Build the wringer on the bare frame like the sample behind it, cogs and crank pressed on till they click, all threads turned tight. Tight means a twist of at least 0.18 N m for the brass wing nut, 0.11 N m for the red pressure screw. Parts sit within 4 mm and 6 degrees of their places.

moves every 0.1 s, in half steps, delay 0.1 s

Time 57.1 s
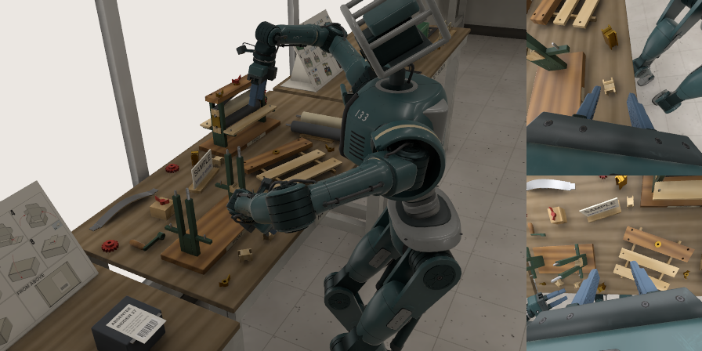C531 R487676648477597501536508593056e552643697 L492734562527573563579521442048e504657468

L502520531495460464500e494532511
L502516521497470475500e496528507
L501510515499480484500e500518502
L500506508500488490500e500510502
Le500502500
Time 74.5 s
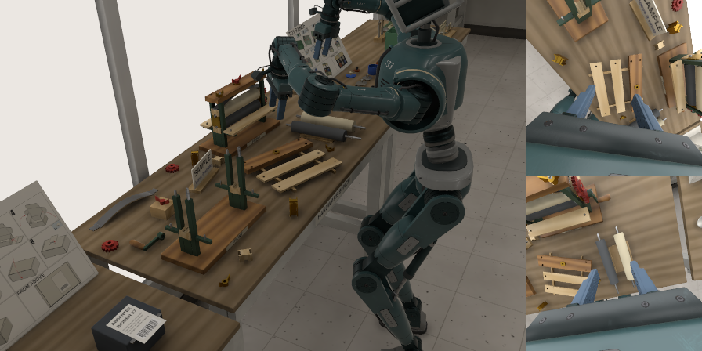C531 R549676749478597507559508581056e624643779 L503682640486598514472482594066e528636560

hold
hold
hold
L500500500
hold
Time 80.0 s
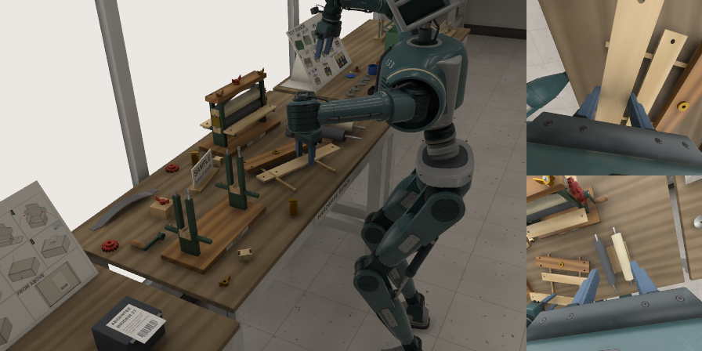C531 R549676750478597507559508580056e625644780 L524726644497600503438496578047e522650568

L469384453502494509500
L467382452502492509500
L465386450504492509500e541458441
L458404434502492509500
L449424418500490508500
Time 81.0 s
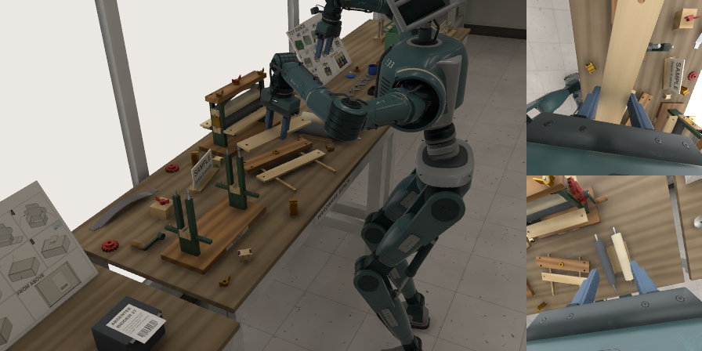C531 R549676749478597507559508580056e625643780 L497686602485599503425487565047e544644536

L434518391496486499500e526518475
L440540396497486493500
L444562405498488487500
L450578416501490486500
L457584422501490486500
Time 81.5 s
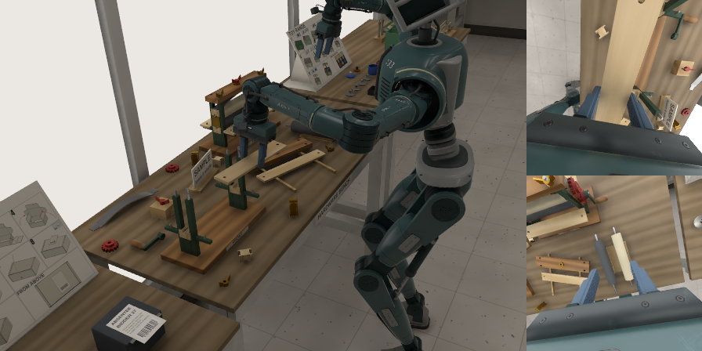C531 R549676750478597507559508580056e625643780 L481697573492600500417494556047e547650532

L466572438500492488500
L474554456500494490500
L483532474
L492514488500498498500
L498504498
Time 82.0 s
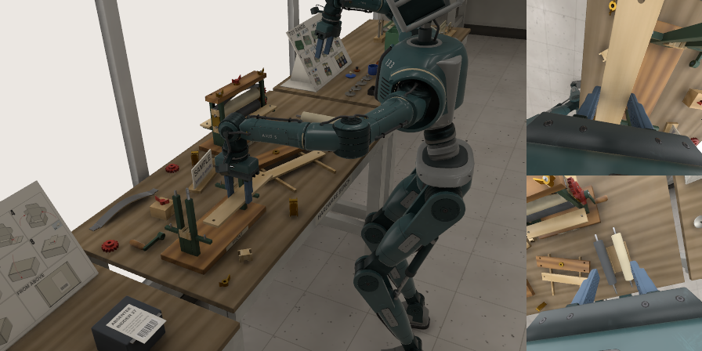C531 R549676750478597507559508580056e625643780 L474711560501600501414501551047e544653535

hold
L500500502
hold
hold
L489514512
L478530526
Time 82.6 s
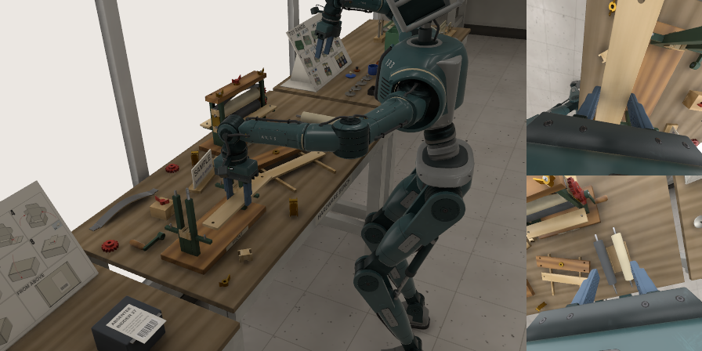C531 R549676749478597507559508580056e625643780 L473713561502600501414501550047e543653536

L470542535e467500532
L468546536500498502500
L474540529
L484534519
L492526511
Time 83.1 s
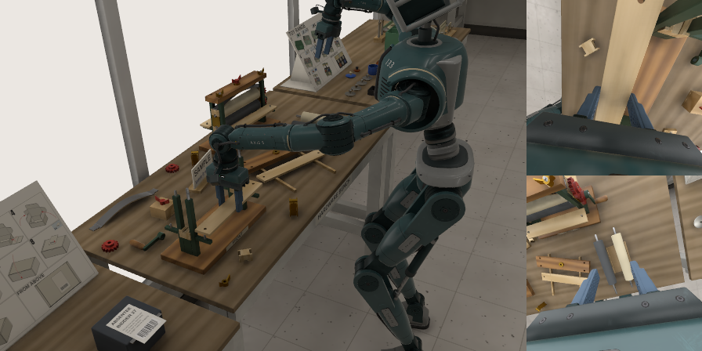C531 R549676750478597507559508580056e625643780 L466724569501600501413501549047e535655544

L498520502
L500516500
L500516500
L500514500
L500508500
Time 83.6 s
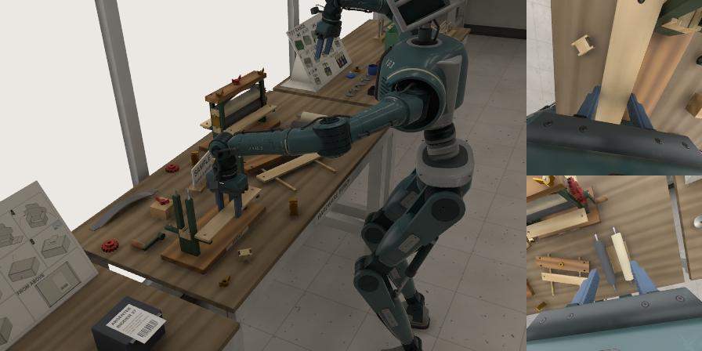C531 R549676750478597507559508580056e625643780 L466729569501600501413501550047e534657544

L500504500
hold
hold
L500502500500500500511
hold
hold
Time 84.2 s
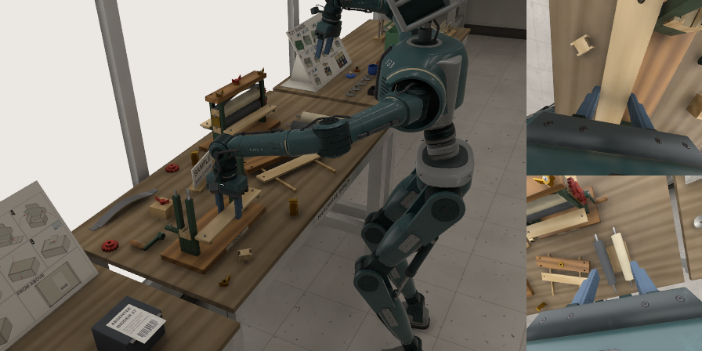C531 R549676750478597507559508580056e625643780 L466730569501600501413501550057e534657544

hold
L500488500
L500466500
L500454500
L500454500
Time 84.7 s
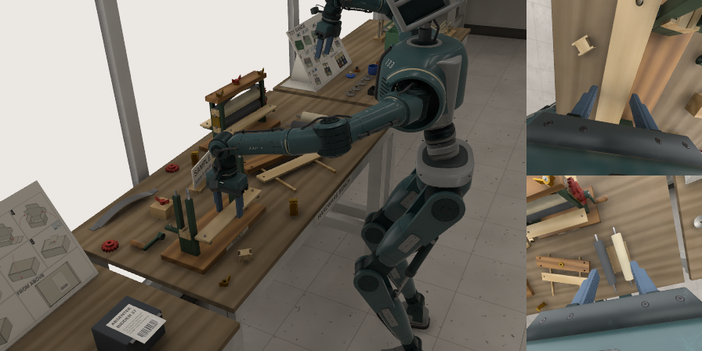C531 R549676750478597507559508580056e625643780 L466725569501600501413501550058e535656544

L500470500
L500486500
hold
hold
hold
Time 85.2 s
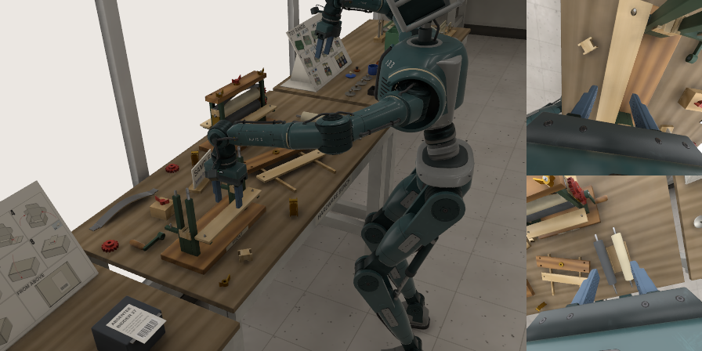C531 R549676750478597507559508580056e625643780 L466719569501600501413501550058e535654543

L503478513499502504508
L509450528499504506500e509474494
L512420541498506510500
L516400550500506512500
L517392555500508512500
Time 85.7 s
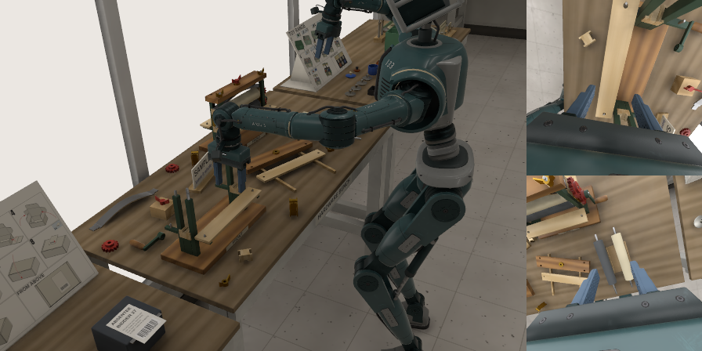C531 R549676750478597507559508580056e625643780 L468703578494600500415495553066e538648542

L519394559500508512500
L522402574500510512500
L528420585500512510500e492464521
L535454601501514504500e483466531
L540482612502516500500e476476540
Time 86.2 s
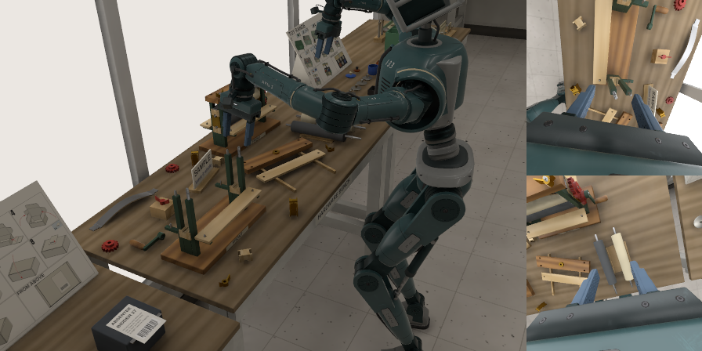C531 R549676749478597507559508580056e625643780 L475680600484599501422487562066e536639547

L543496619502516500500e472482547
L543504619502516498500e471484553
L540520612503516496500e468492559
L540544606501514494500e467502561
L532574584499512494500e469518553
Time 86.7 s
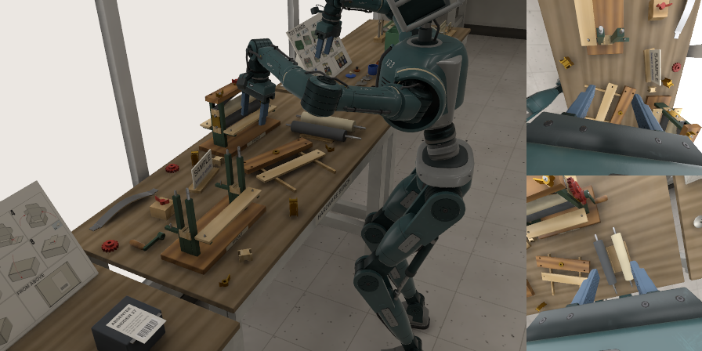C531 R549676750478597507559508580056e625643780 L487684631486599505432487572066e527636562

L524600562498510491500e470534545
L520614551498508489500e472540545
L521618547496506489500
L519616547496506489500
L517612544496506489500
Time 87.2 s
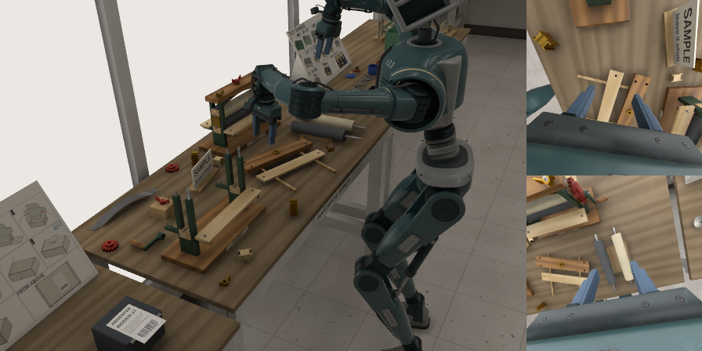C531 R549676750478597507559508580056e625643780 L493714646496600502437496577066e520647575

L516590534498506491500
L511562525499504496500e491528535
L505534513498502498500e496514522
L503516507e498508512
Le499504504
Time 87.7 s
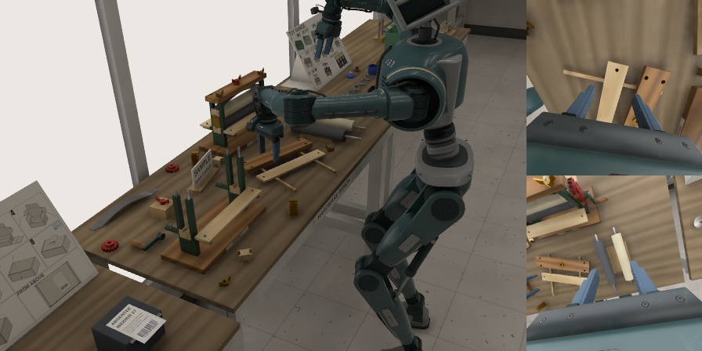C531 R549676750478597507559508580056e625643780 L496730652502600499439501579066e517655584

hold
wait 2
L500500500
hold
hold
L520510514
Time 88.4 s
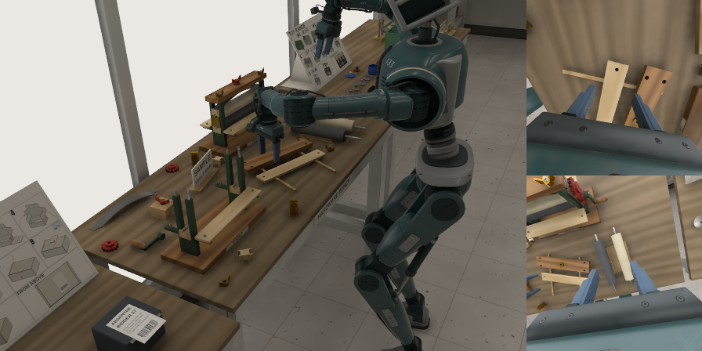C531 R549676750478597507559508580056e625643780 L496730652501600500439501579066e517655584

L541522531
L557530542
L562532545e497512534
L563532543e496512538
L553532539e499512536
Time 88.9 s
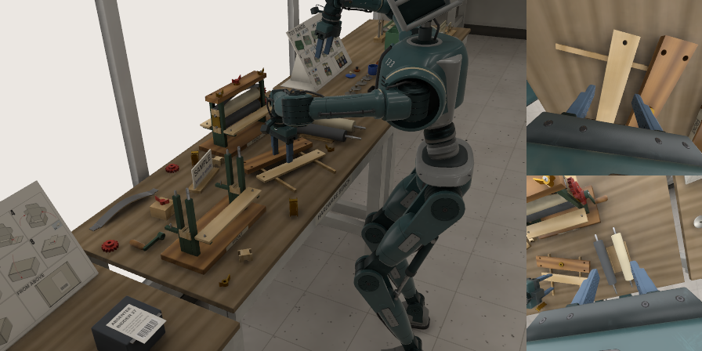C531 R549676750478597507559508580056e625643780 L510737663501600500439501579066e517659592

L534534525
L516532511502500498500
L505534503
L500534500500500500500
L500524500
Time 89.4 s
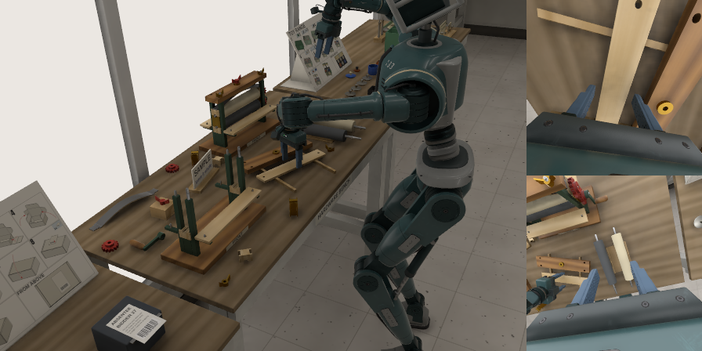C531 R549676749478597507559508580056e625644780 L515746667502600500439501579066e517664597

L500514500500500500460
L500506500500500500460
L500502500500500500460
L500500500500500500460
L500500500500500500490
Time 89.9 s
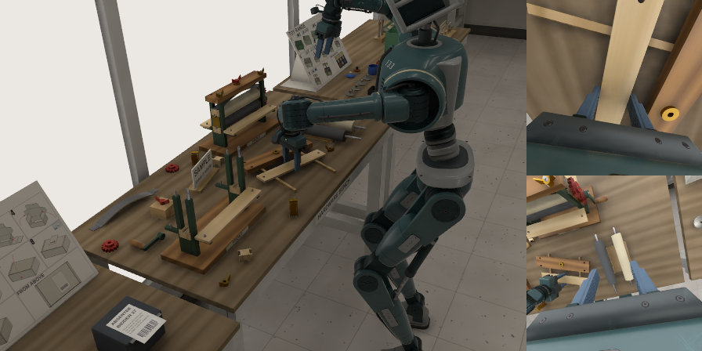C531 R549676750478597507559508580056e625644780 L515748666502600500439501579047e517665597

L500500500500500500490
L500498500500500500490
L500482500
L500466500
L500462500
L496464497
L489462485500496500500e498474481
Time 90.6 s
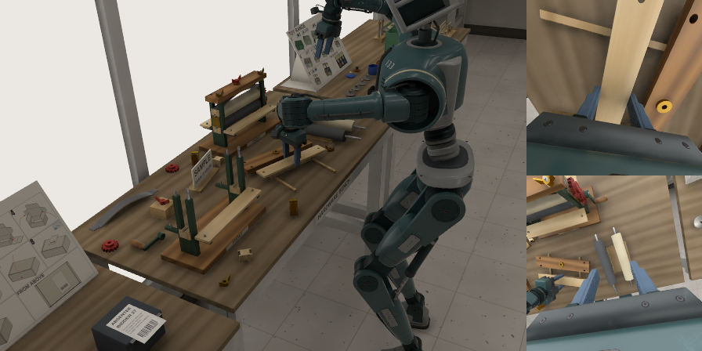C531 R549676750478597507559508580056e625644780 L515742666502600500439501579047e517661595

L479454471500494500500e500470469
L466440454500490500500e503466447
L457422440500488500500e507456436
L454412436500486500500
L456414436500486500500
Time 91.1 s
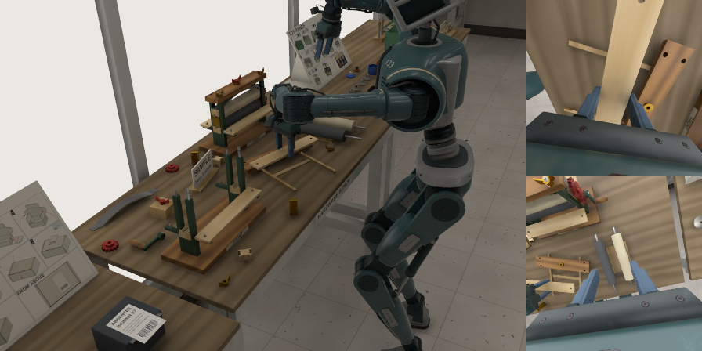C531 R549676750478597507559508580056e625643780 L507725655501600501433500574047e518651581

L463432450500490500500
L473452464498492500500
L486472481
L494488491500498500500
hold
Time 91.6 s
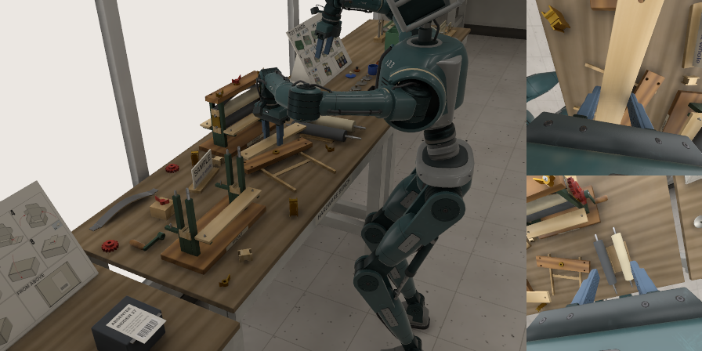C531 R549676750478597507559508580056e625643780 L499711645502600500427501569047e520646573

L498500500
hold
hold
hold
B500504494
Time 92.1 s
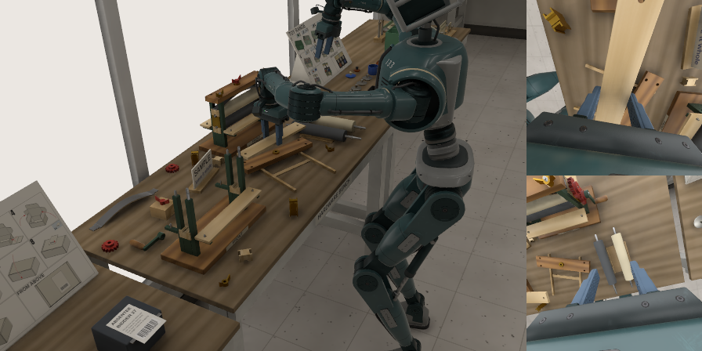C531 R549676750478597507559508580056e625643780 L499711645502600501427501568047e520646573

B500511483
B500519472
B500526463
B500530457
B500531454
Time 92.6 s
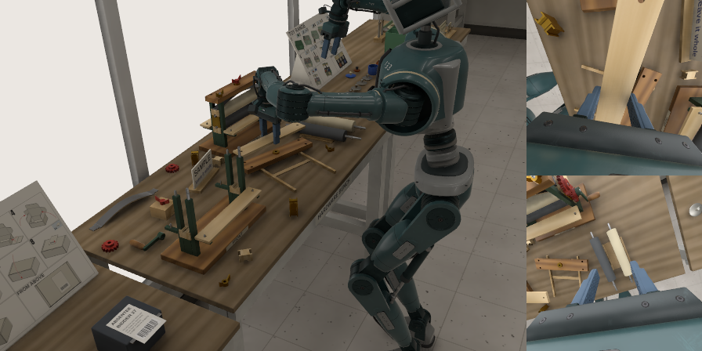C531 R558676747479597510568508573056e637643768 L496711648502600500435501576047e510646575

B500530455
B500528458
B500523466
B500517475
B500510486
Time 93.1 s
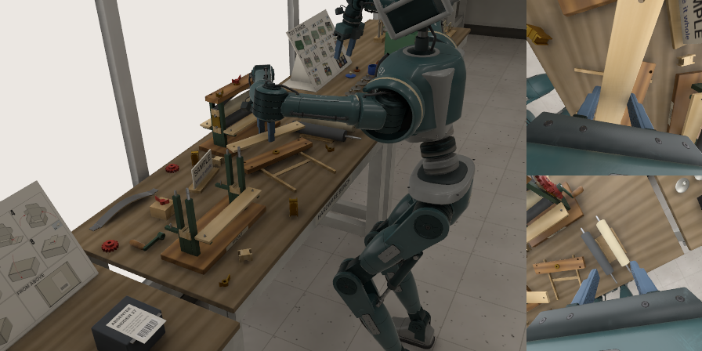C531 R569676741480597513577508563056e650643752 L494711652502600500447501585047e496646578

hold
hold
hold
hold
hold
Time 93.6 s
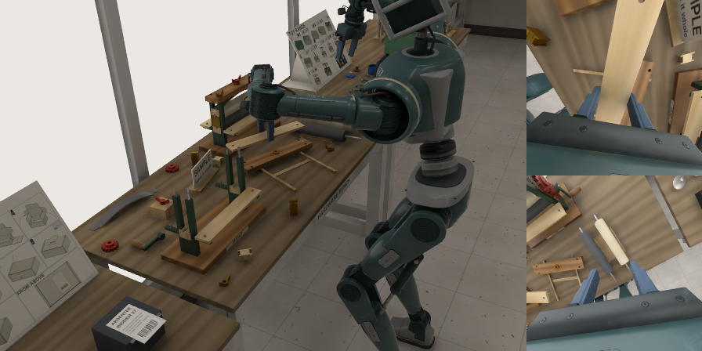C531 R569676741480597513578508562056e650643751 L494711653502600500447501585047e496646578

L484482489502496502500
L466462475503492505500
L449440461505490505500
L435428450505486507500
L423432439505482507500
